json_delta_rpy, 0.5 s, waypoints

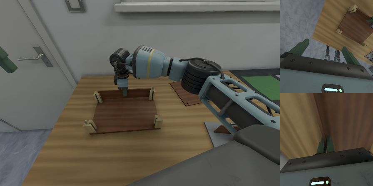R 601 -72 74, 0 0 -100, -97 23 0, 5. L 454 240 374, 0 0 -100, 0 -100 0, 110. Base. Head -18 45. Camera 186 -25 485, 67 -22 -71, -31 -95 0

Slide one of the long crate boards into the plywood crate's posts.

{"right": {"position": {"x": -0.2, "y": 0.1, "z": -13.0}, "grip": 0.00}, "base": {"forward": 0.1, "left": 0.0, "turn_left": 0.0}}
